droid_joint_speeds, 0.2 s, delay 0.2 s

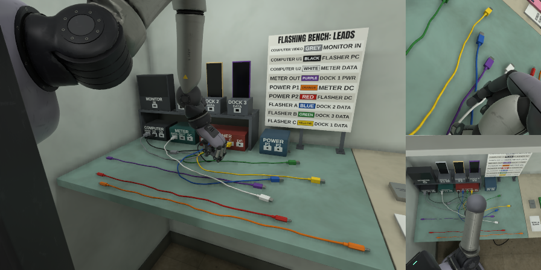R joints 145 33 -27 131 71 28 19, 292 -383 74, 34 11 -93, -57 -76 -30, 16, tips 13 20 104, 13 59 105, 5 37 62, -8 34 55. Torso joints 810. Base. Camera -330 -268 362, 94 -13 -33, -16 -99 -5

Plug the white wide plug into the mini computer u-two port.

[0.03, 0.07, -0.39, 0.19, -0.82, 0.58, -1.26, 0.81, 0.000, 0.000, 0.000, 0.000, 0.000, 0.000, 0.000, 0.000, 0.000, 0.000, 0.000, 0.000, 0.001, 0.000, 0.000, 0.00]
